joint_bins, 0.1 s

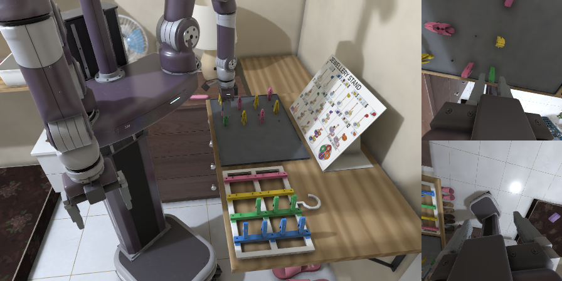R joints 21 24 1 148 1 7 -2, 280 -270 272, 1 0 -100, -34 -94 0, 94. L joints 90 14 84 82 -7 0 -35, 58 415 87, 0 0 -100, 76 -66 0, 30. Torso joints 887. Base. Camera 743 -407 802, -53 56 -63, 74 67 -3

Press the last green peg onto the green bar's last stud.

128 128 128 128 128 128 128 255 128 132 132 120 129 128 127 82 128 128 128 128
